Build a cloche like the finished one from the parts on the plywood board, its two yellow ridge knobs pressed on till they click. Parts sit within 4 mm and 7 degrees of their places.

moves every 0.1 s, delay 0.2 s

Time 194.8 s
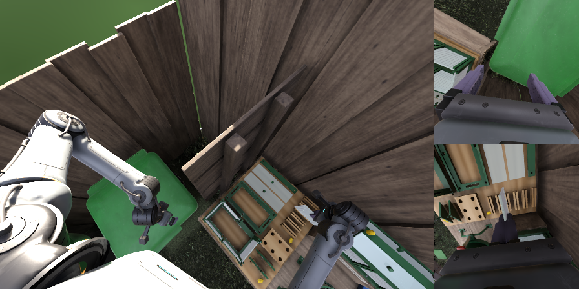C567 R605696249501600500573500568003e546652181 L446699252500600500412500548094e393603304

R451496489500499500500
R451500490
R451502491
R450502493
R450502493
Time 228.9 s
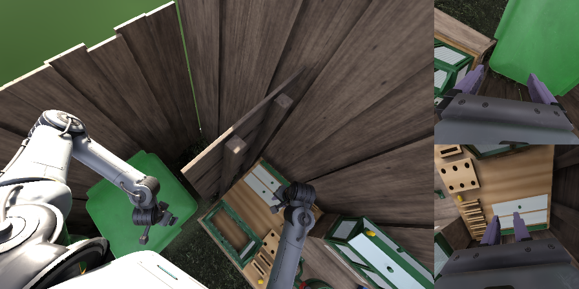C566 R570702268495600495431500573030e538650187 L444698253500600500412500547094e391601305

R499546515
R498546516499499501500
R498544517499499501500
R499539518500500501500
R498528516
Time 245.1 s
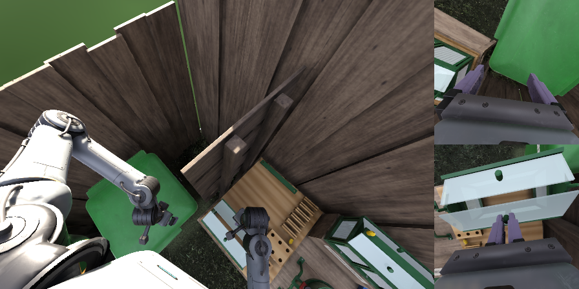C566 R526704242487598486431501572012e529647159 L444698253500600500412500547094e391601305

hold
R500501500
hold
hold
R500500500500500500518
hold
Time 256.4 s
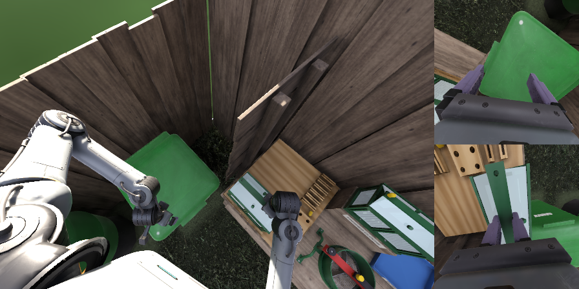C567 R557699260500600500428501431027e537653172 L444701250500600500412500547094e391604301

R500501503
R500504502
R500507500
R500509500
R500509500
R500508500
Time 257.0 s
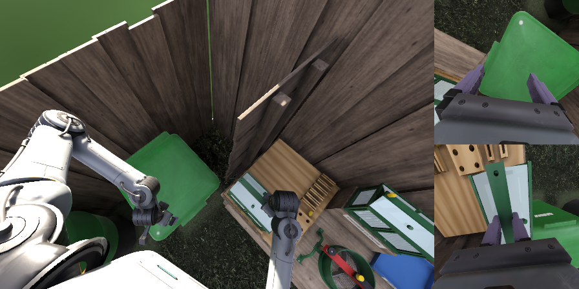C567 R556701261500600500428500431027e537653172 L444701250500600500412500547094e391604301

R500508500
R500508500
R500508500
R500505500500500501500
hold
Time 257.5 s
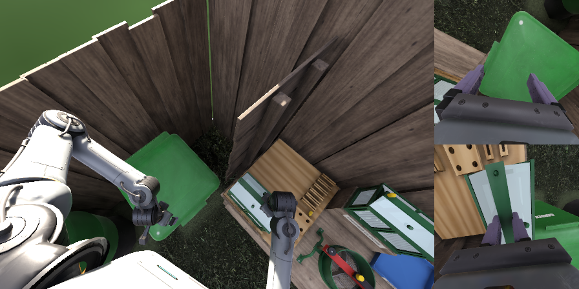C567 R556705261500600500428501431027e538653172 L444701250500600500412500547094e391604301

R500500500
hold
hold
R500500500500500500517
hold
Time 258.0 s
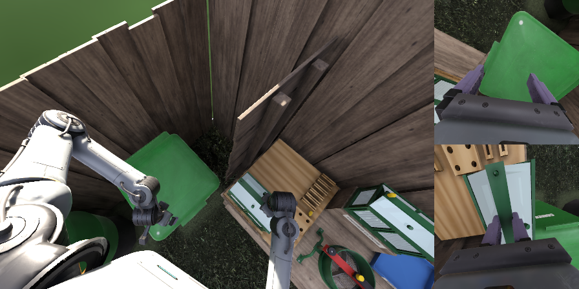C567 R557706261500600500428500431027e538653172 L444701250500600500412500547094e391604301

hold
hold
hold
hold
R500498500
R501490500501501500500
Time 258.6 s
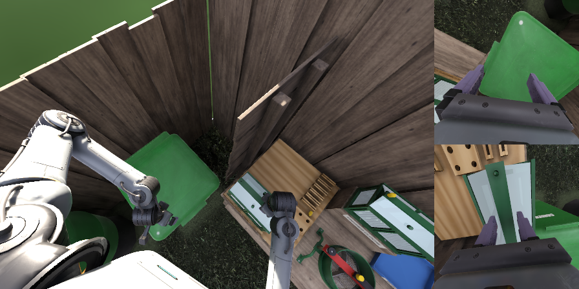C567 R557706261500600500428500431044e538653172 L444701250500600500412500547094e391604301

R504483500502503499487
R511484500504507497500
R517488500508511494500
R521494500510513493500
R524498499510514494500
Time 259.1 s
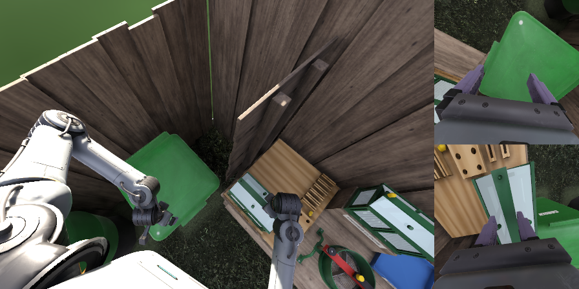C567 R560700261503600505423506437039e538653171 L444701250500600500412500547094e391604301

R525499499510514494500
R524499498510514493500
R525500496509515494500
R525502495509515494500
R523504493509515494500
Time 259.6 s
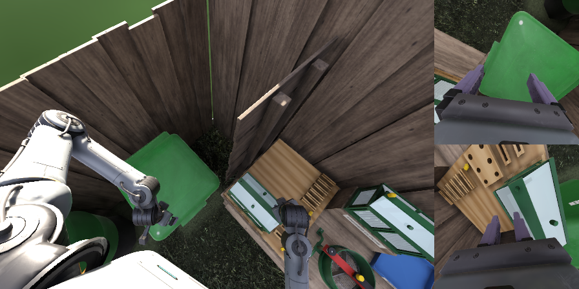C567 R573699260519596521411526462031e552651159 L444701250500600500412500547094e390604301

R524505490509515495500
R523506488509515496500
R520509486508516496500
R518512483508517497500
R516513481508517498500
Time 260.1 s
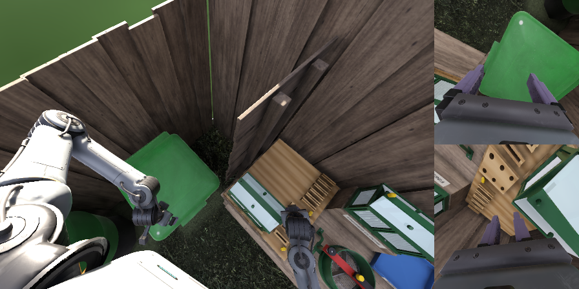C567 R585701256534590528408537492031e571643151 L444701250500600500412500547094e390604301

R510516478507516499500
R507517478507517501500
R503519478506517503500
R500520478505517504500
R498519477505517505500
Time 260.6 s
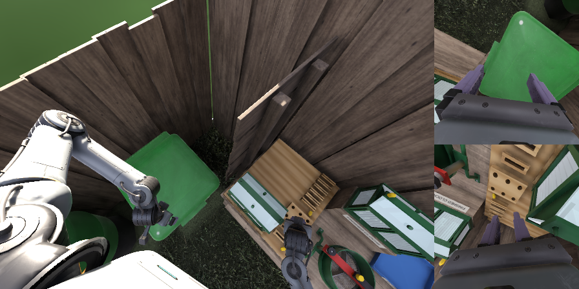C567 R593710244545585528412537530031e578638146 L444701250500600500412500547094e390604301

R496519478505516507500
R495519478503516508500
R495519479502516509500
R494518480502515510500
R493518480501515510500
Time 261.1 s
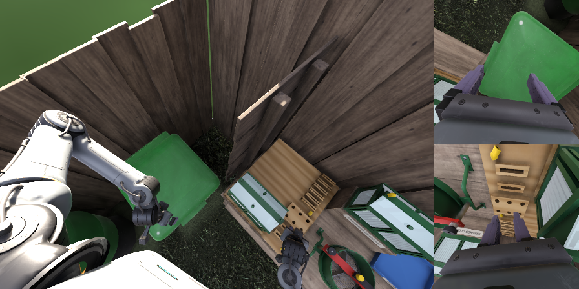C567 R591720232542588520423523559031e566640139 L444701250500600500412500547094e391604301

R494517481500515510500
R494516482500515511500
R494516481499515511500
R493516481499514511500
R494515483499514512500
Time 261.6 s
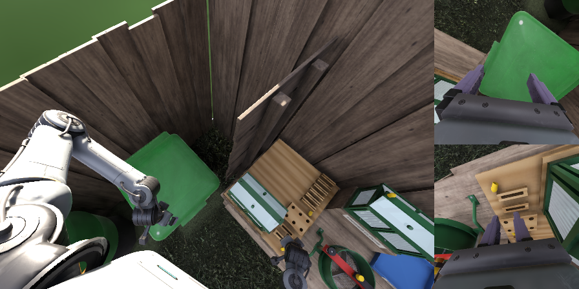C567 R588730221528595511440509580031e546642137 L444701250500600500412500547094e391604301

R494516482498514512500
R494516485498514511500
R495516487498514511500
R496517492498511509500
R497516497498507507500
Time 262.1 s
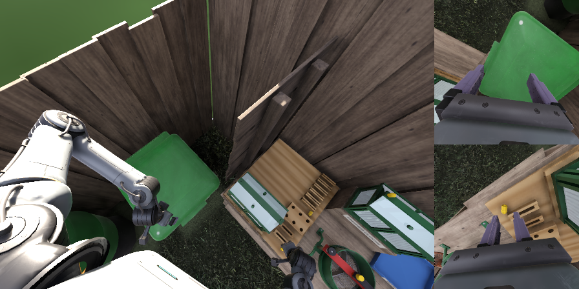C567 R584739212508600502463501593031e528646146 L444701250500600500412500547094e391604301

R499509499499504504500
hold
hold
R501500499
R501502500
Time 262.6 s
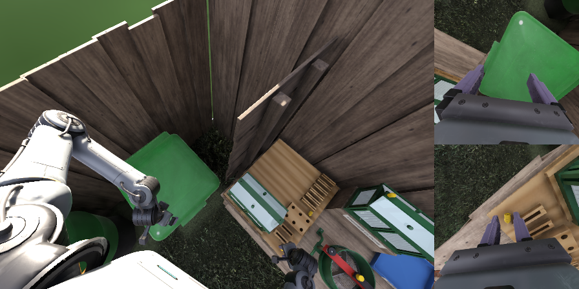C567 R583744210499600500472500596031e524649156 L444701250500600500412500547094e391604301

R500510500
R500518500500500499500
R500520500
R500517500
R500509500
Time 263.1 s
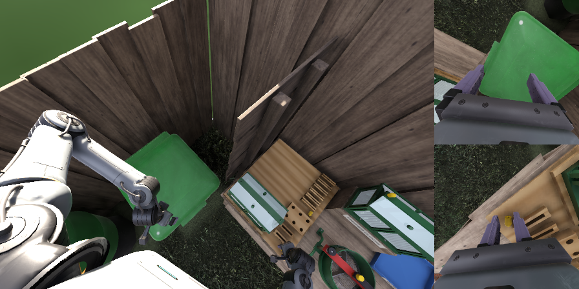C567 R584750210500600500472500596031e526649156 L444701250500600500412500547094e391604301

hold
hold
R500500500500500500469
hold
hold
hold
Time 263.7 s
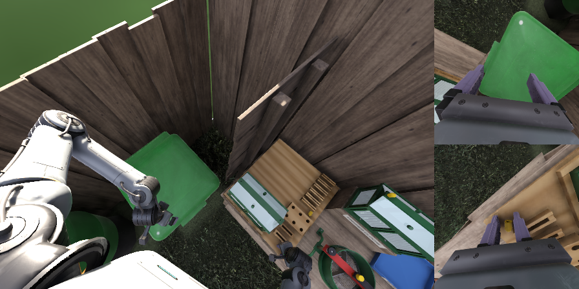C567 R583753210500600500472500596031e528650157 L444701250500600500412500547094e391604301

hold
hold
R500496500
R500488500500499500500
R500485499500495500500
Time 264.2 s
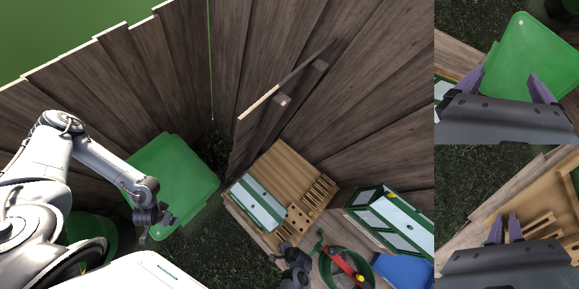C567 R583753210500600500472500596015e528650157 L444701250500600500412500547094e391604301

R500488497500489500500
R500493496500485500500
R499497495500484500500
R498500494500484500500
R499503495500483501500
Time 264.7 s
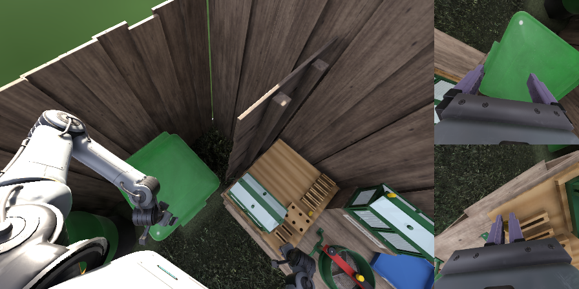C567 R584747209501600500458500591015e528648153 L444701250500600500412500547094e391604301

R500506497500484501500
R500508499500486500500
R500507499500490500500
hold
hold
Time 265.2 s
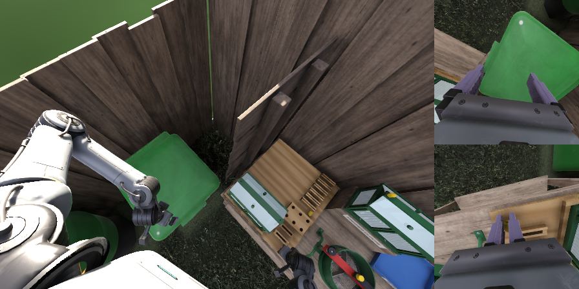C567 R583750207500600500432500573015e533648149 L444701250500600500412500547094e391604301

hold
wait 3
R500501501
hold
hold
hold
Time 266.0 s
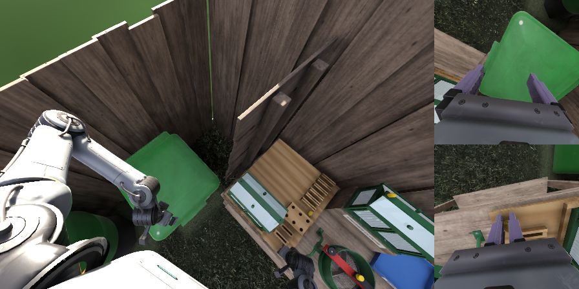C567 R583750207500600500431500572015e534648149 L444701250500600500412500547094e391604301

R500502500
R500505500
R500507500
R500506500500500500520
hold
R500501500
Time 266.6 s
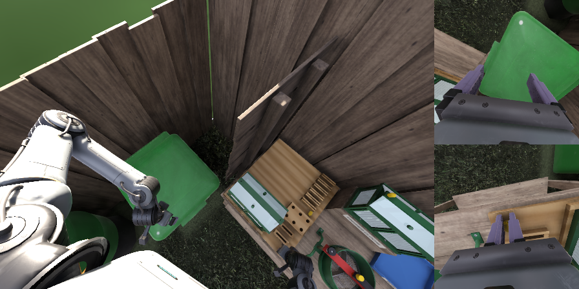C567 R583753207500600500431500572015e535648150 L444701250500600500412500547094e391604301

hold
hold
hold
R500499500499500500500
R502495501497500502500
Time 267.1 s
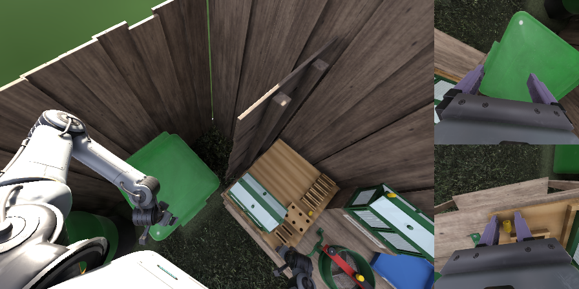C567 R583753207500600500431500572035e535648150 L444701250500600500412500547094e391604301

R504491504495500505500
R506490507493500508500
R507491507491500510497
R507494506491500510500
R505497505492500508500
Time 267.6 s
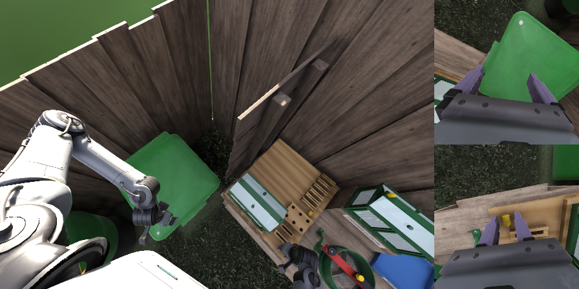C567 R585750209491599491431500572035e536650156 L444701250500600500412500547094e391604301

R502499503495500505500
hold
hold
hold
hold
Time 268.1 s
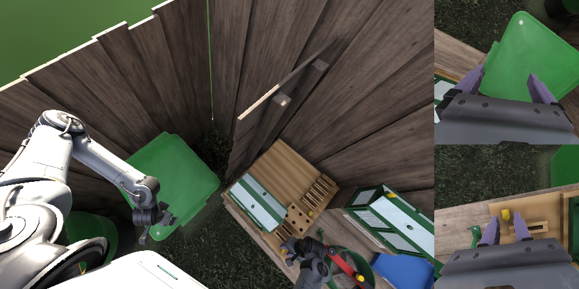C567 R587748210481596482431500572032e541653167 L444701250500600500412500547094e391604301

hold
R500504499500499500500
R499508498
R499509498500499500500
R499507499
R500504500
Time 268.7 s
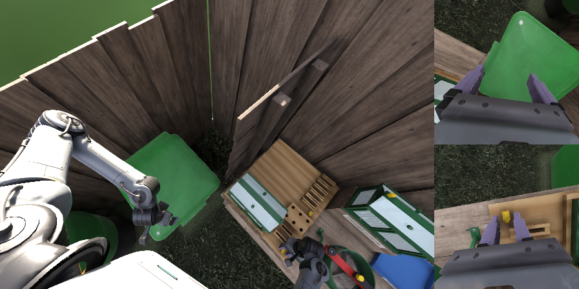C567 R587751210481596481430500571032e542653167 L444701250500600500412500547094e391604301

hold
R500500500
R500500500500500500468
hold
hold
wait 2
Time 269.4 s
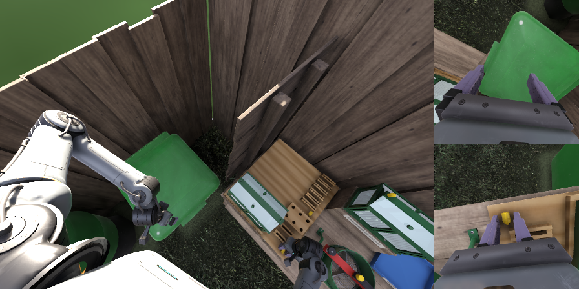C567 R586752210482596481430500571032e543653167 L444701250500600500412500547094e391604301

hold
R500498500
R501489502501500499500
R502477503503499498500
R502466505507496495500
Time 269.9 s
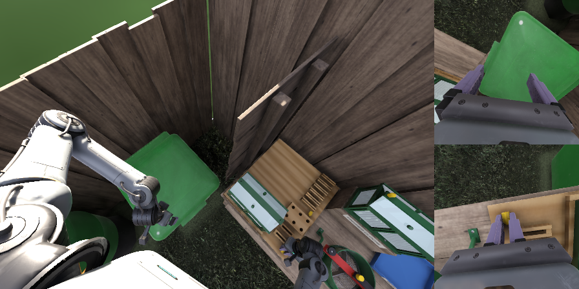C567 R587751210482597482430500571016e543653167 L444701250500600500412500547094e391604301

R501459509511493492500
R496457512513492490500
R491458515514492490500
R486463518515493490500
R482467520515493491500
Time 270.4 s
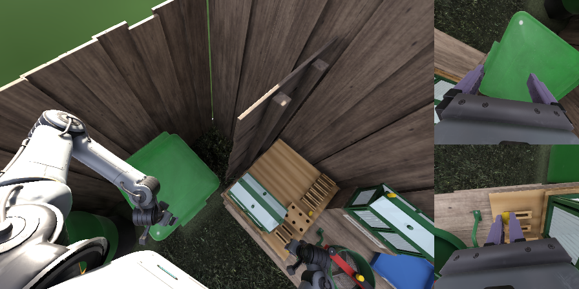C567 R586731215496600498422498563016e529650159 L444701250500600500412500547094e391604301

R480469521516493491500
R478471522516493491500e500480456
R476472522516493492500
R475472522517493493500
R475473523517493493500
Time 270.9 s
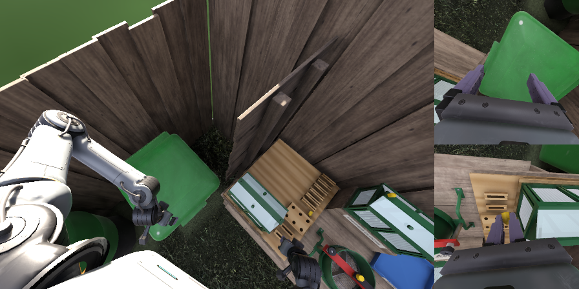C567 R576713226511596527414496551016e522642140 L444701250500600500412500547094e391604301

R476474525517493493500
R476475527517493494500
R474476529517493495500
R473478533517492495500
R472479537517492495500
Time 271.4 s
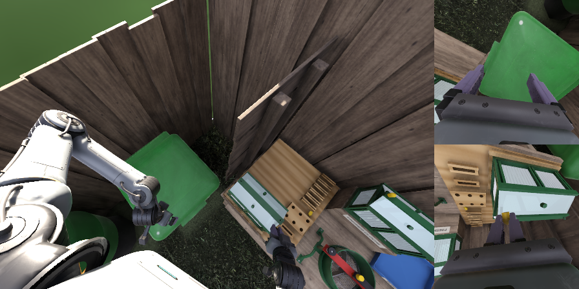C567 R562698239516580558408492537016e518632128 L444701250500600500412500547094e391604301

R471482541516492495500
R470485544515492495500
R471489546515492495500
R472492547514492496500e498516525
R473495548512492496500
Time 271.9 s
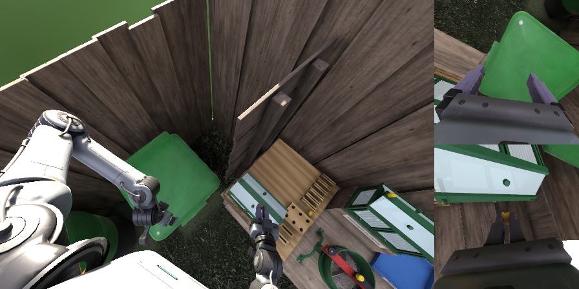C567 R546688261512557581402492520016e514634131 L444701250500600500412500547094e391604301

R474499548511493495500
R477509543511493495500
R481519535509494495500
R489523520506496497500
R495521506504497498500
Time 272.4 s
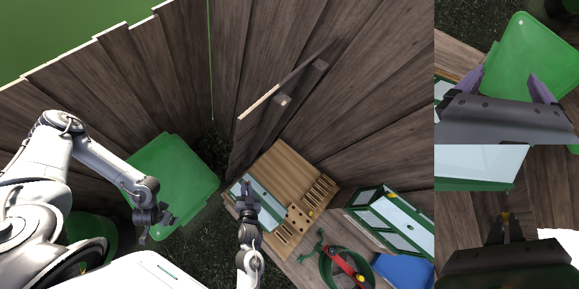C567 R531689286504537593400498505016e515643148 L444701250500600500412500547094e391604301

R500513499
R501505499
hold
hold
hold
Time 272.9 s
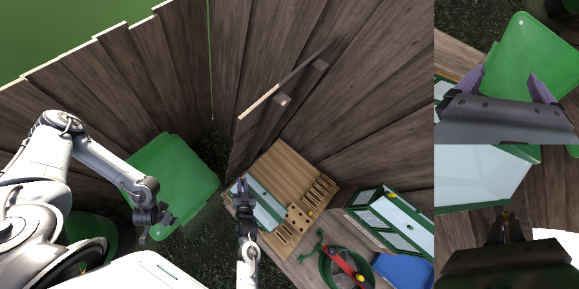C567 R529696290502532595400501502016e519646154 L444701250500600500412500547094e391604301

R501501499
R501504499
R500507500
R500508500
R500508500
R500505500
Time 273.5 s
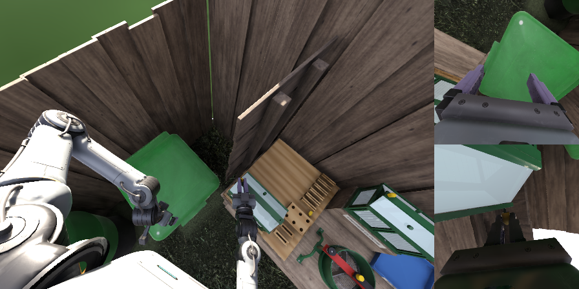C567 R529699289502532595400500502016e519647154 L444701250500600500412500547094e391604301

hold
hold
R500504500
R500507499
R500510498
R500513498
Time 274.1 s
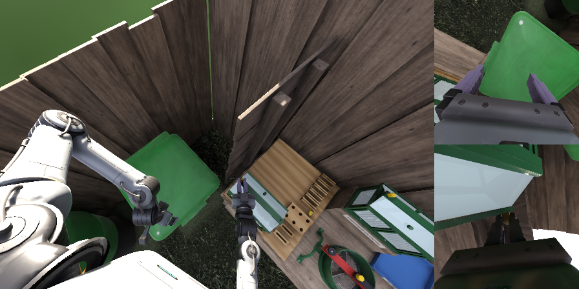C567 R530700290502531595400501502016e520647155 L444701250500600500412500547094e391604301

hold
R500511497
R500507497
R500503498
R500500499
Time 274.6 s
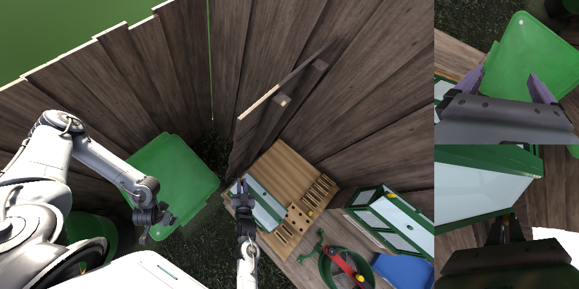C567 R529701290502528596400501502016e520647155 L444701250500600500412500547094e391604301

R500498499
hold
R500498500
hold
hold
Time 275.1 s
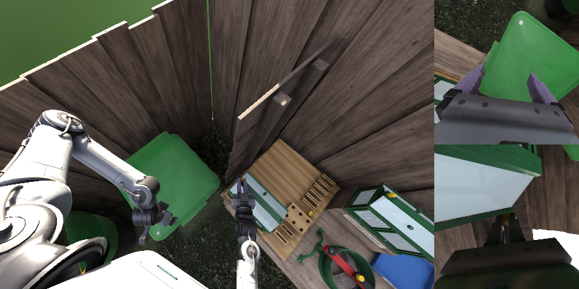C567 R529700289502532595400500502016e519647155 L444701250500600500412500547094e391604301

hold
R500501500
R500502500500500500520
R501502500
hold
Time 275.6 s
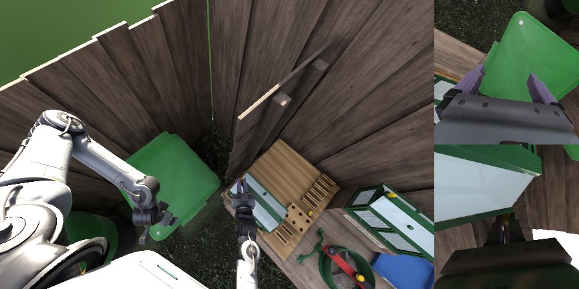C567 R529700290502532595400500502016e519647155 L444701250500600500412500547094e391604301

hold
hold
hold
R499499499
R500495490
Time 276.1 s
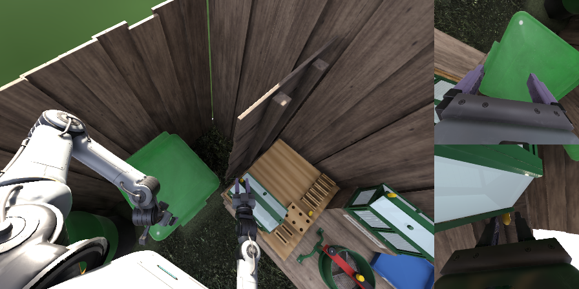C567 R530701290502532595400500502036e520647155 L444701250500600500412500547094e391604301

R503491480499501502496
R517490474496502504500
R532491473495504506500
R544494477494505507500e509495484
R549498482493506507500
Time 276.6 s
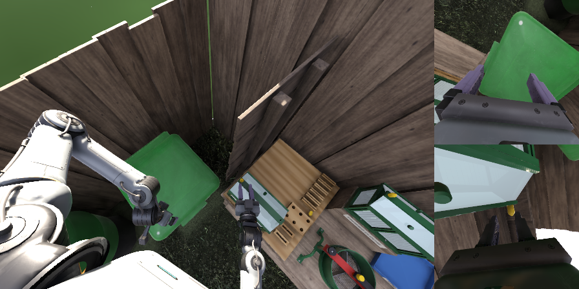C567 R535697281503536593400496504035e520644148 L444701250500600500412500547094e391604301

R552500486493507506500
R553501485492507505500
R552504485491508505500
R552508485490509505500
R551514485489509504500
